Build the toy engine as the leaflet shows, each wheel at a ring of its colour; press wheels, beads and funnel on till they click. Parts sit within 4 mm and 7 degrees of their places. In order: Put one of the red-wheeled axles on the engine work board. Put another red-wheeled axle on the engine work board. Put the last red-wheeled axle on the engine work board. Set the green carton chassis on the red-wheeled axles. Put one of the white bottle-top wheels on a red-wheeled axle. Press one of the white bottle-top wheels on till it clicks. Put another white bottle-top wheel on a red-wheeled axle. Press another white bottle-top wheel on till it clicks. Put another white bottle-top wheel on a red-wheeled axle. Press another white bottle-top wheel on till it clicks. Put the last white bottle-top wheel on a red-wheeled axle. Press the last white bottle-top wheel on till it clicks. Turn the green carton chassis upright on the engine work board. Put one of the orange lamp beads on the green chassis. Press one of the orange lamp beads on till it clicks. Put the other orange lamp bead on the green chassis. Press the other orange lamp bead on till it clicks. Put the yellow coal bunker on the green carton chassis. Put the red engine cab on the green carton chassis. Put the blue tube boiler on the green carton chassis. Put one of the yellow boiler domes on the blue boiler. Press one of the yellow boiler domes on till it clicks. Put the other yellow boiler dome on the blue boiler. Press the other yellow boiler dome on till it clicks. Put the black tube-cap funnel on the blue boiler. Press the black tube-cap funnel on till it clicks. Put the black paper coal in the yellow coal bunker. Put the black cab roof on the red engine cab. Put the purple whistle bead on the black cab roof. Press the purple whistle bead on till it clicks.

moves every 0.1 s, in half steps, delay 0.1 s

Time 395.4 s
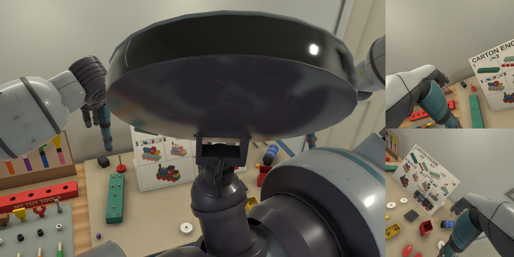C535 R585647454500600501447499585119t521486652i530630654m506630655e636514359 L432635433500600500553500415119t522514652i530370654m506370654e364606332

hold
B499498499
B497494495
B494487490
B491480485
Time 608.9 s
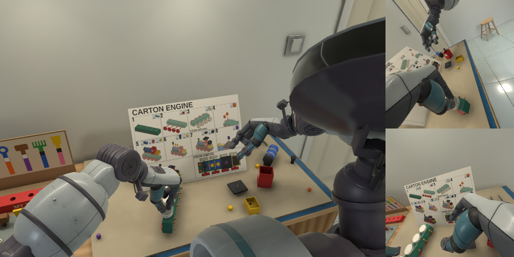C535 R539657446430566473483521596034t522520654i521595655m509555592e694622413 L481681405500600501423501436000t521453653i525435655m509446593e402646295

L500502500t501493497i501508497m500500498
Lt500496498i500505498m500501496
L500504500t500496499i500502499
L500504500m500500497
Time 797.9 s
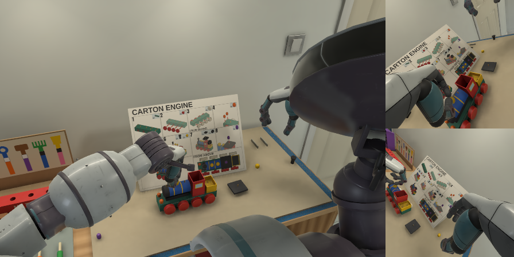C535 R573645465496600496432500574060t521518653i534598655m509598655e699613409 L487679431502600507481507402000t524455633i528434636m509446593e401633318

L500504500t500496500
L501512502t500495500
L501518502t500499499i500502499
L498516501t500499499m500500497
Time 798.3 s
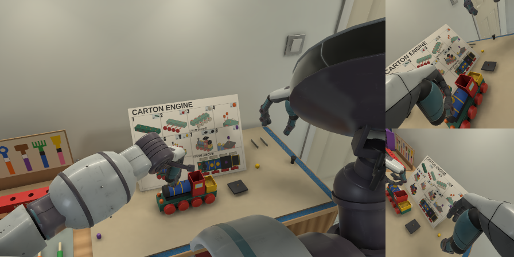C535 R573645465496600496432500574060t521518653i534598655m509598655e699613409 L487681432502600507481507402000t524451634i528434636m509446593e401634319

L498518501t501497498i501505498m500500496
L498524501t502491495i502510495
L500528500t502486493i503514492m500500496
L499530498m500500496
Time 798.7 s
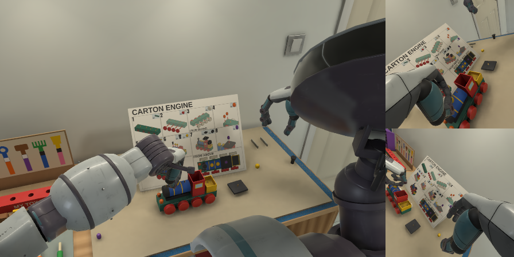C535 R573645465495600496432500574060t521518653i534598655m509598655e699613409 L487682432502600508481508402000t524451631i528436634m509446589e401635318

L498530501m500500496
L498530501i502513494m500500496
L497524499m500500496
L497512499m500500496
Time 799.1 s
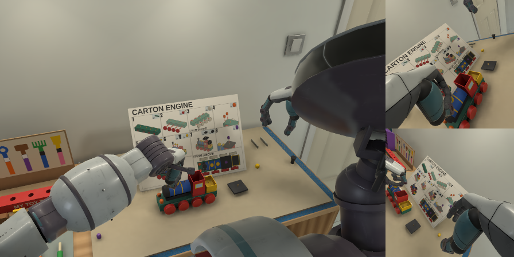C535 R573645464495600496432500574060t521518653i534598655m509598655e699613409 L487682432502600508481508402000t524451631i528436633m509446585e401635318

L497500499m500500496
L500490500m500499497
L500486500
Li501512493m500499499
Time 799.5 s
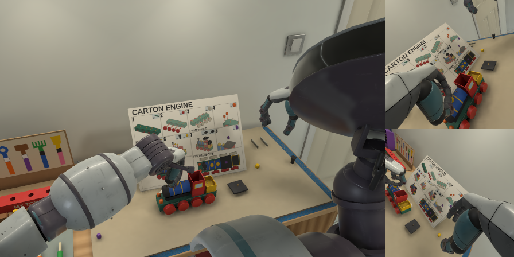C535 R573645465496600496432500574060t521518653i534598655m509598655e699613410 L487681432502600507481507402000t524450632i530437634m509445580e401635318

L499496498
hold
Lt503486493
Lt502489494i501509494m500500501
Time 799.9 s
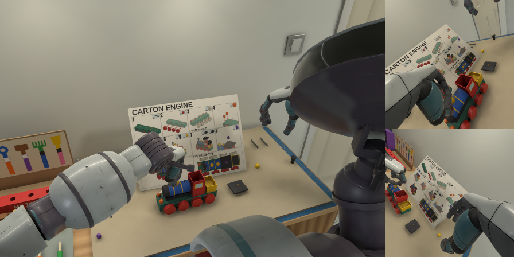C535 R573645465496600496432500574060t521518653i534598655m509598655e699613409 L487680431502600507481508402000t523450632i529437634m509444579e401634318

Lt501500497i500497498m500501506
Lt500512500i498486501m500501511
Lt500517502i496480502m500499509
Lt500514502m500500508
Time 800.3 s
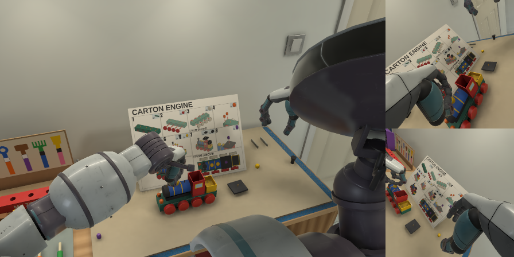C535 R573645465496600496432500574060t521518653i534598655m509598655e699613409 L487680431502600507481507402000t524455631i529429634m509446587e401634318

Li498493501
Lt500501500
hold
L500506500
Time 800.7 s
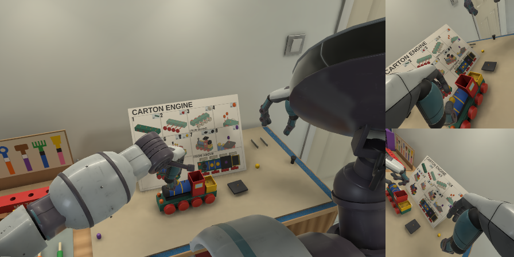C535 R573645465496600496432500574060t521518653i534598655m509598655e699613409 L487680431502600507481507402013t524466633i526418635m509445592e401634318

L500516500
L500524500t501499500i500501500
L500524500e499500498
L500516500t500499500e499500498
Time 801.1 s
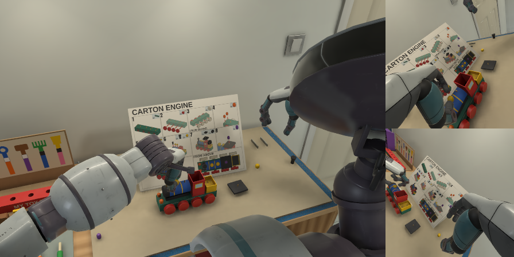C535 R573645465496600496432500574060t521518653i534598655m509598655e699613409 L487683431502600507481507402013t524465633i526418635m509445592e401635318

hold
hold
hold
Lt500498500i500504500
Lt500496500i500505500
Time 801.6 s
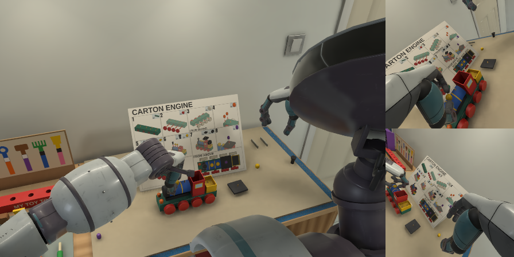C535 R573645465496600496432500574060t521518653i534598655m509598655e699613410 L487685431502600507481508402011t524464633i526419635m509445592e401635318

Li500505500
Li500505500
Lt500498500i501505500
Lt500498500i501505500
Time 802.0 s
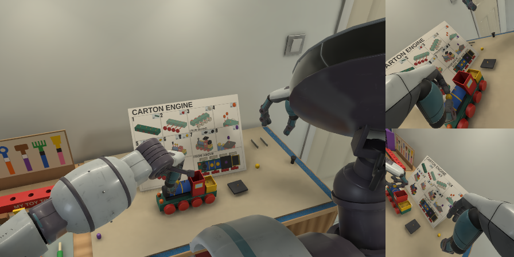C535 R573645465496600496432500574060t521518653i534598655m509598655e699613410 L487685431502600507481508402005t524461633i526425636m509446592e401635318

Lt500501500i500501499
Lt500499499i500502498m500500499
L500502500t501497498i501504497m500501496
Lt501495498
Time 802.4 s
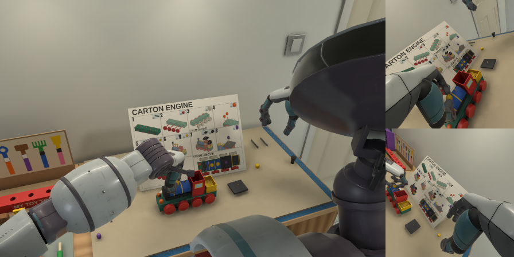C535 R573645465496600496432500574060t521518653i534598655m509598655e699613410 L487685431502600507481507402004t524461633i527427635m509445592e401635318

Lt501494498i501505498m500500496
Lm500500496
Lm500500496
Lm500500496
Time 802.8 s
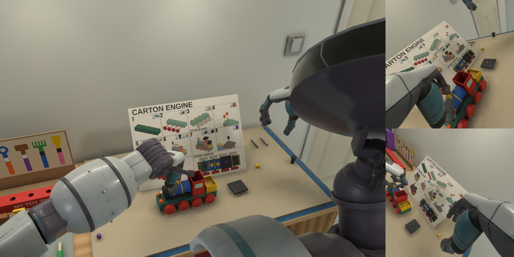C535 R573645465496600496432500574060t521518653i534598655m509598655e699613410 L487685431502600507481507402002t524459633i527428635m509446587e401635318

L500498500m500500496
L500494500
L500492500m500500496
hold
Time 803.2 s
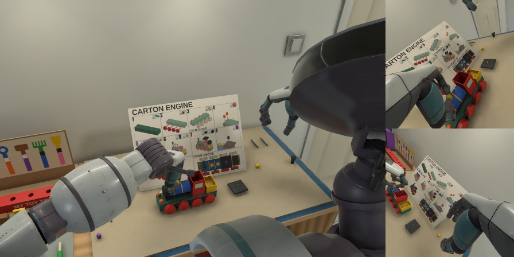C535 R573645465496600496432500574060t521518653i534598655m509598655e699613410 L487684431502600507481507402002t524459633i527428635m509446582e401635318

hold
Lm500498499
hold
L500502500
L500506500
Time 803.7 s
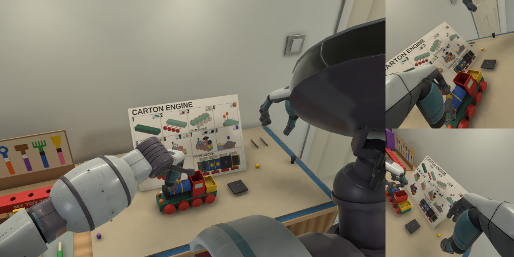C535 R573645465496600496432500574060t521518653i534598655m509598655e699613410 L487684431502600507481507402003t524459633i527428635m509444579e401635318

L500508500
hold
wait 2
Rt500499500i500502500m500499499
Rt500492501i498509501m499487494
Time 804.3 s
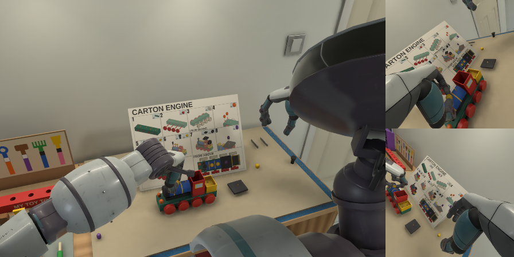C535 R573645465496600496432500574060t521518653i534598655m509598655e699613410 L487685431502600507481507402003t524459633i527428635m509444579e401636318

Rt500481501i494519501m498468476
Rt500475500i492526499m499461453
Rt500476497i493522497m501472448
Ri493512497m501488464
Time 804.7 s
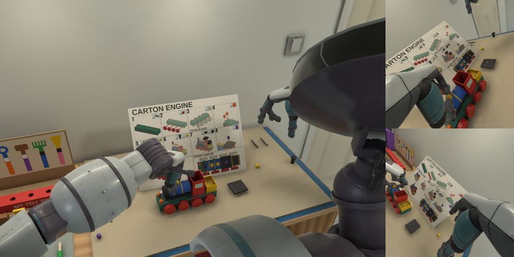C535 R573645465496600496432500574075t521496654i527623655m507560619e699613410 L487685431502600507481507402003t524459633i527428635m509444579e401636318

hold
Rm500499495
Rt500499500
hold
hold
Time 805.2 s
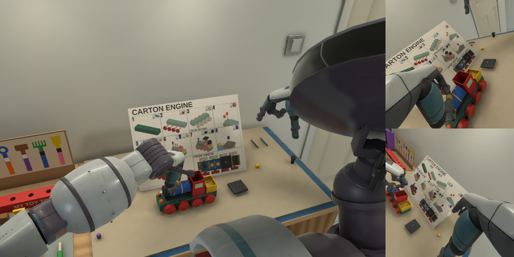C535 R573645465496600496432500574086t521486652i522629653m508554593e699613410 L487685431502600507481507402003t524459633i527428635m509444579e401636318

hold
hold
Rt500503501i500491502 Lt500497499i500503499
Rt500506502i500487502 Lt500499500i500501500
Rt500509501i500486501 Lt500501500i500499500
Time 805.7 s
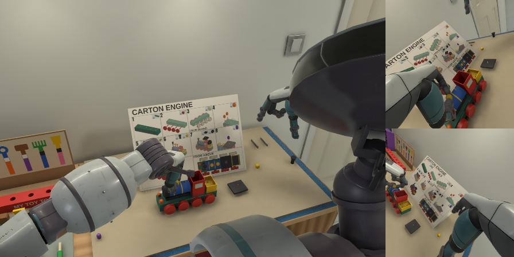C535 R573645465496600496432500574079t521488653i522621654m508554593e699613410 L487685431502600507481507402003t524460633i527427635m509444579e401636318

Rt500511501i500488500
Rt500511500i500490500 Lt500501500i500499500
Rt500510500i500489498 Lt500501500i500499500
Rt500510500i500489492 Lt500505500i499496499
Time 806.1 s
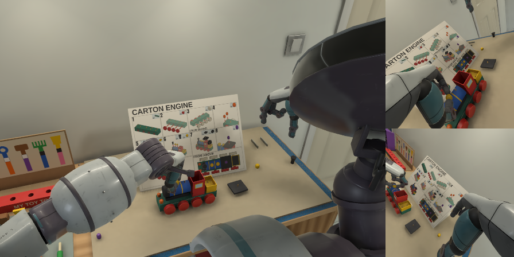C535 R573645465496600496432500574060t522501654i522609655m508554593e699613410 L487685431502600507481507402005t524461633i527426635m509444579e401636318

Rt500510499i501489486 Lt500508500i499490499m500501506
Rt500510495i503491483 Lt500506500i499492500m500502509
Rt501510489i503491488 Lt500502501m500502509
Rt502510484i502491494 Lm500500507
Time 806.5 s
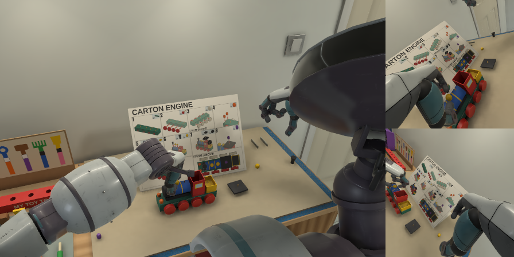C535 R573645465496600496432500574040t522514651i524593638m508554593e699613410 L487685431502600507481507402016t524468633i526417635m509446586e401636318

Rt502509484i501491499 Lt500499500m500500505
Rt501509490i500495500
Rt500509495i500496500 Lm500500502
Rt500506500i500499500
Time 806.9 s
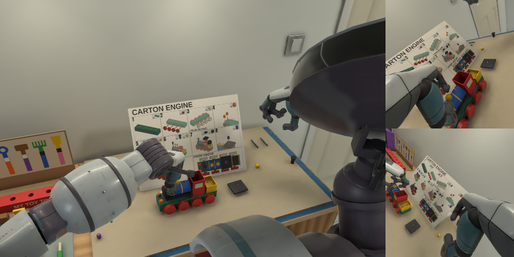C535 R573645465496600496432500574023t524526634i525584635m508554593e699613410 L487685431502600507481507402015t524467633i526417635m509446592e401636318

Rt500498502i500498499m500500498
Rt500496500i500499500m500500499
Rt500499499
Rt500505498m500500501
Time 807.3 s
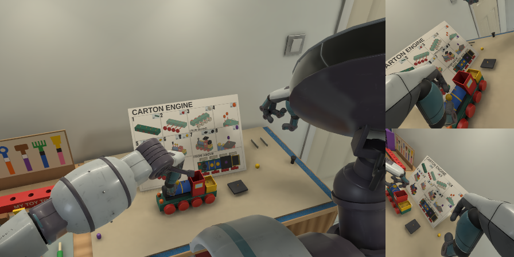C535 R573645465496600496432500574022t524526634i526582635m508554592e699613410 L487685431502600507481507402015t524466633i526417635m509446592e401636318

hold
Rt500505500
Rt500501500i500499500
R499506503500502500500i500501500 L500496500
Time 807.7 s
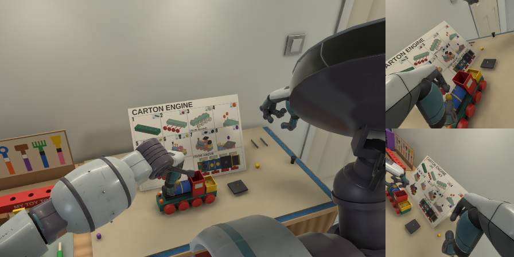C535 R573645465496600496432500574016t524532633i526582635m508554593e699613410 L487685431502600507481507402015t524466633i526417635m509446592e401636318

R499522507502504499500t500500499i500501500 L497486499
R500546516502508499500t500502499i500498499m500500499 L488470500
R499574526504514500500t501504499i501495499m500500496 L471448502499498498500
R498596533506518499500t501504499 L452430504
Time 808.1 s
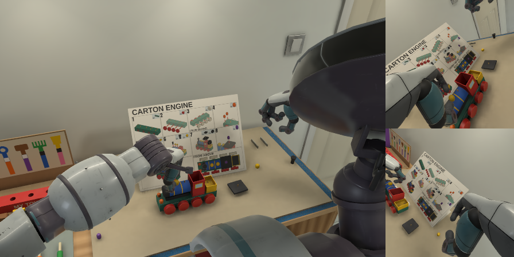C535 R573652468496600497436500577015t524533632i526582635m508554592e699614410 L485680431502600507481507402015t524466633i526417635m509446592e401634317

R497606536506520499500t500500501i500502501m500500501e491530505 L436420504499498498500
R498610538507522501500 L426418503499498498500e483446466
R499610539507522501500m500500503 L424418504498496497500
R498612538506522499500 L431426505
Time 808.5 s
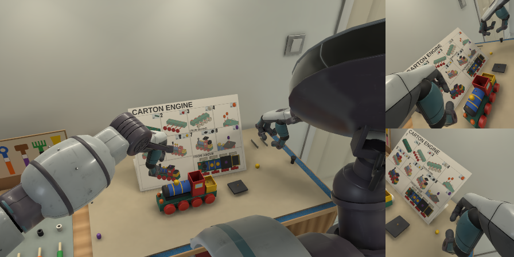C535 R573674476496600501448497585013t524534633i526582635m508554592e697621411 L471664432503600507483507402015t524466633i526417635m509446592e397625312

R498608538506520499500 L451446503497498499500
R498600533506518499500 L469468502
R499578523506514499500e482532505 L485486502
R498554513504508500500
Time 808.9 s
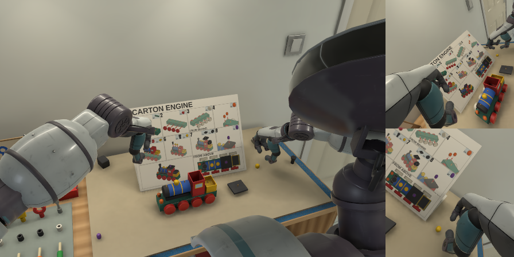C535 R573696483497600505460495591014t524534633i526583635m508554593e692632413 L462654433504600505485506401015t524466633i526417635m509446592e396619307

R500526504
R500512500
R501500502
hold
hold
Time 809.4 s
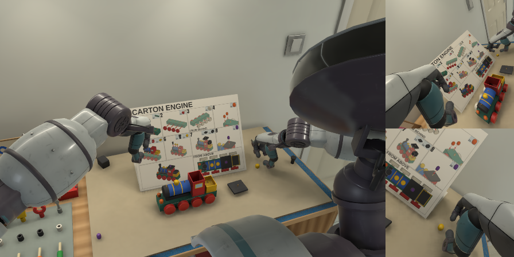C535 R573701484497600506462493592014t524534633i526583635m508554593e691634413 L462653433504600505485506401015t524466633i526417635m509446592e396619307

hold
R498506497
R494512494
R488518491
R484522488
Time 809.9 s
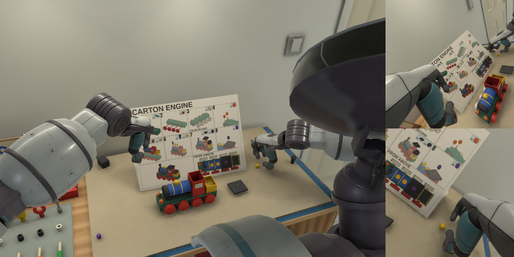C535 R572702484497600507462493592014t524534633i526583635m508554593e690635413 L462653433504600505485506401015t524466633i526417635m509446592e396619307

R483522491
R487518494
R492512498
R496508498
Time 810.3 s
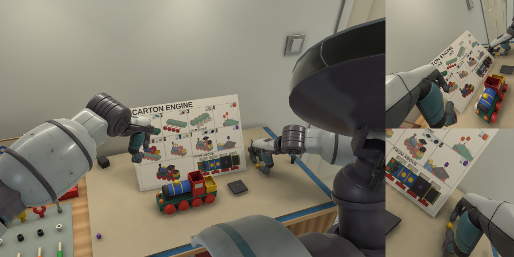C535 R569706482497600506462493592014t524534633i526583635m508554593e688638414 L462653433504600505485506401015t524466633i526417635m509446592e396619307

hold
R500504500
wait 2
R500502500
R500500500
hold
Rt501499501
R500500500
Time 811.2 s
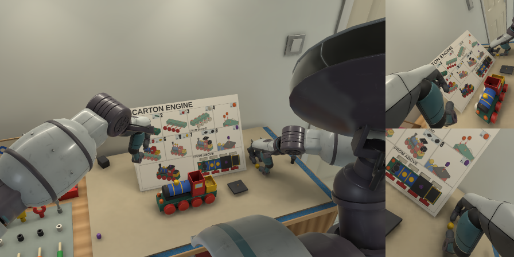C535 R569707482497600506462493592014t524534633i526583635m508554593e688638414 L462653433504600505485506401015t524466633i526417635m509446592e396619307

hold
R500500500t500501501i500498500
Rt500505500i500495500
hold
Ri501495500
Ri501495500
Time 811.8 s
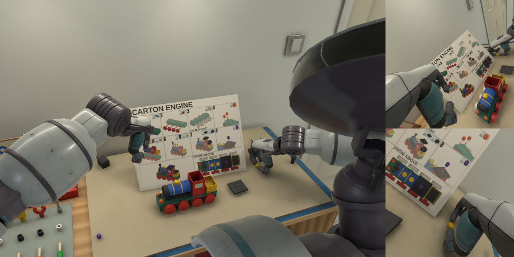C535 R569707482497600506462493592008t524538633i526578635m508554593e688638414 L462653433504600505485506401015t524466633i526417635m509446592e396619307

Rt500501500i501495500
Rt499501500i500495500
Rt500499500i500498500
Rt500501499i500499499
Rt501503498i501497498m500500497
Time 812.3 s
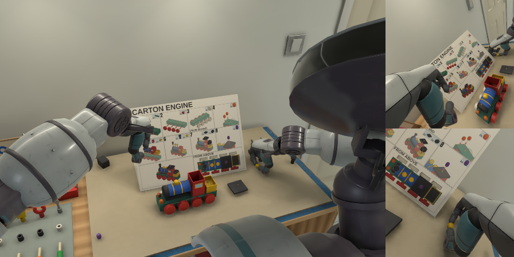C535 R569707482497600506462493592005t524538633i527573636m508554593e688638414 L462653433504600505485506401015t524466633i526417635m509446592e396619307

R500498500t501505497i501496497m500499496 L498500501
R500490500t501504498 L482498505
R500480500t500505499i500495498m500500496 L462494510499502498500
R500460500m500500496 L431490516497504499500
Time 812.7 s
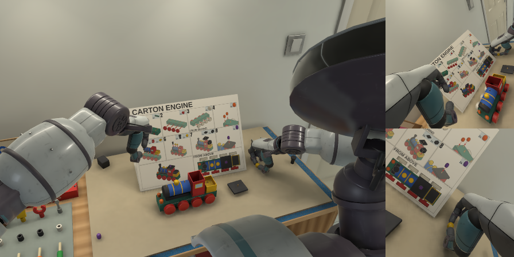C535 R569705482497600506462493592003t525540632i527572634m508553589e688638414 L460653433504600505485506401015t524466633i526417635m509446592e396619307

R500440500m500500496e506470506 L407488523495506498500
R498416501t501505498i501495498m500500496 L394486528495506498500
R498402501t501506498m501500496 L389486531496506500500
R494394497500502500500 L391486530496506500500e501490513
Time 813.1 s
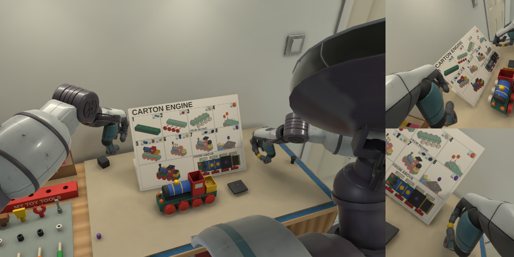C535 R568688482497600507462493592003t524540633i527572635m509554583e689631415 L437650439505600501480502402015t524466633i526417635m509446592e396618306

R489396493m500501497 L399486525496504500500
R475408484e482470522 L421488519496504500500
R460424474499500498500e468476529 L446492514
R439444461i501494498m500501498e451488539 L473498509
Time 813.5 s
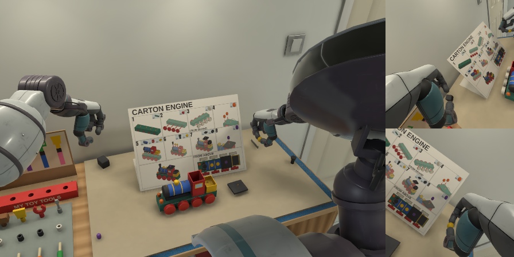C535 R565670479497600507463492593003t524540633i527572635m509555580e688626418 L421648443506600498477499403015t524466633i526417635m509446592e396616309

R423458449e438498544
R412470442e422506549
R406474440502502499500e416506550
R405482439e404508550
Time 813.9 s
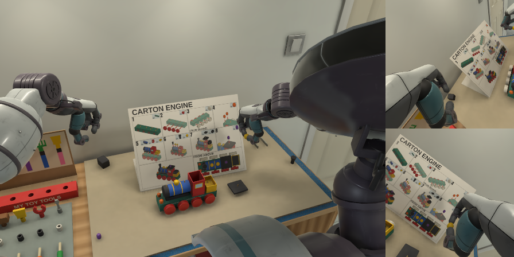C535 R546661467497600507464492593003t524540633i527572636m509556579e671626429 L419648444505600498477499403015t524466633i526417635m509446592e396616310

R404484437e398508547
R404490437e395508541
R404498437e392508536
R403502438e384508531
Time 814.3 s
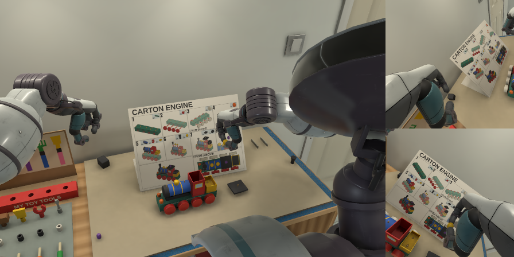C535 R525659454498600507464492593003t524540633i527572636m509556579e649627438 L419648444505600498477499403015t524466633i526417635m509446592e396616310

R404508437e380512524
R405512439502502499500e385516519
R412520442e391518511
R426534450e410522503
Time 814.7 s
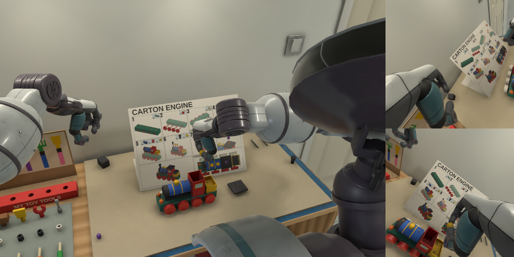C535 R508661443498600508465492593003t524540633i527572636m509556579e631630442 L419648444505600498477499403015t524466633i526417635m509446592e396616310

R444548463500500500500e434528496
R466560476e462534494
R479562487e483534491
R493554495
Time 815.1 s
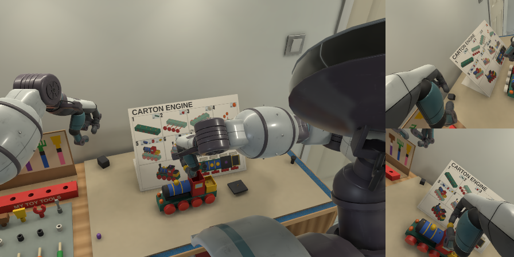C535 R497672436499600508465492593003t524540633i527572636m509556578e616635442 L419648444505600498477499403015t524466633i526417635m509446592e396616310

R499538498
R502524499
R500510500
hold
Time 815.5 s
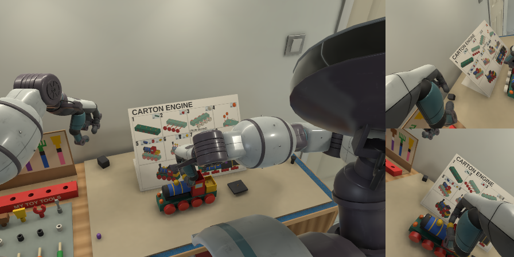C535 R496679435498600508465492593003t524540633i527572636m509556578e616640440 L419648444505600498477499403015t524466633i526417635m509446592e396616310

hold
R500500500
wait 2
R499504503
R500508504499500503500
R500510504
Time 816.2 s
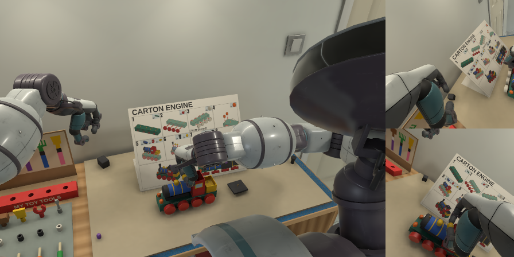C535 R496680436498600508465492593003t524540633i527572636m509556578e616641440 L419648444505600498477499403015t524466633i526417635m509446592e396616310

R499508503
hold
hold
hold
hold
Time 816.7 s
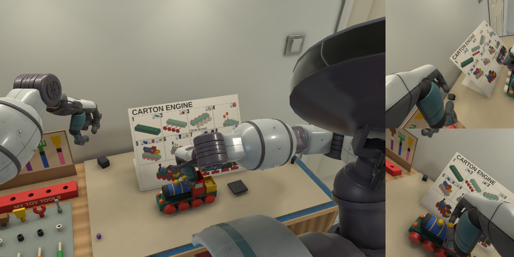C535 R496681436497600508465492593003t524540633i527572636m509556578e617642440 L419648444505600498477499403015t524466633i526417635m509446592e396616310

R502502499
R502504499
R500506500
R500508500
R500510500
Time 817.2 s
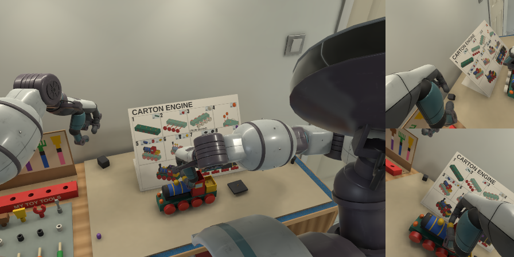C535 R496682436497600508465492593003t524540633i527572636m509556578e617642440 L419648444505600498477499403015t524466633i526417635m509446592e396616310

hold
hold
hold
Rt500502499i500497498
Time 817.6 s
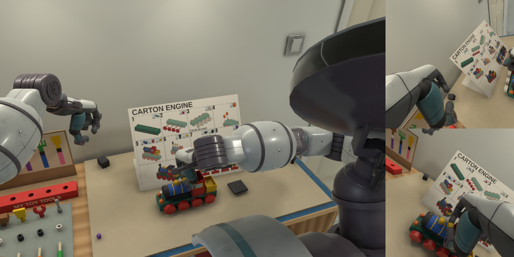C535 R496683436497600508465492593003t524540633i527572636m509556578e617643439 L419648444505600498477499403015t524466633i526417635m509446592e396616310

Rt499500500i500499500
Rt500499500i500501500
hold
Rt501499500i500501500
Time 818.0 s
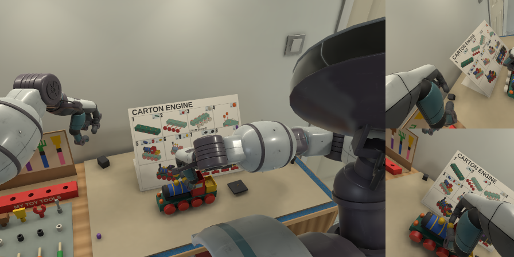C535 R496683436497600508465492593005t524539633i527573636m509556578e617643439 L419648444505600498477499403015t524466633i526417635m509446592e396616310

Ri500501500
Rt500495500i499505499m500500501
Rt500494500i499508499m500499506
Rt499496500i499506500m500498509
